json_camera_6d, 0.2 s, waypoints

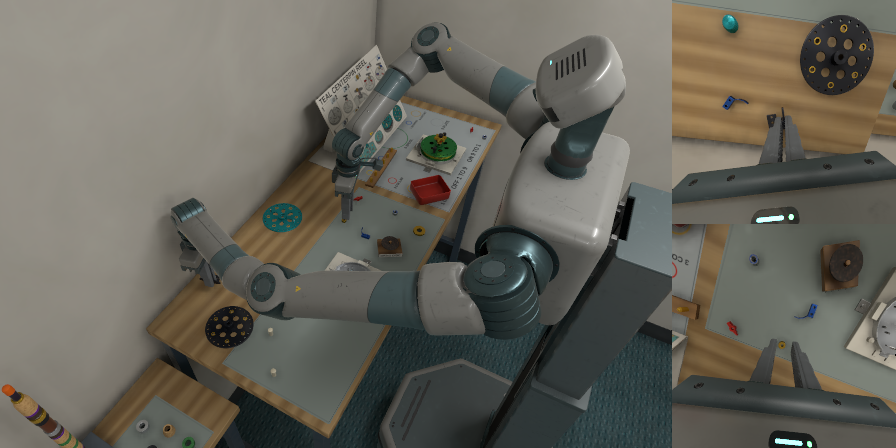R 35 -39 1519, 1 68 73, -25 71 -66, 27. L -349 156 1363, 0 68 73, -24 71 -66, 6. Base. Camera 1139, -1 -68 -73
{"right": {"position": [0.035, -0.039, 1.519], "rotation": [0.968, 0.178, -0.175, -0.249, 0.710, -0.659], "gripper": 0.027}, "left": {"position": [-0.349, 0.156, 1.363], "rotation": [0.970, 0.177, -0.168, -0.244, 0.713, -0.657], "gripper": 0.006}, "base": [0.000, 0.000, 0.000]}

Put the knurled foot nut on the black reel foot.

{"right": {"position": [0.036, -0.039, 1.519], "rotation": [0.968, 0.179, -0.176, -0.251, 0.710, -0.658], "gripper": 0.027}, "left": {"position": [-0.300, 0.130, 1.343], "rotation": [0.894, 0.326, -0.307, -0.448, 0.658, -0.605], "gripper": 0.000}, "base": [0.000, 0.000, 0.000]}
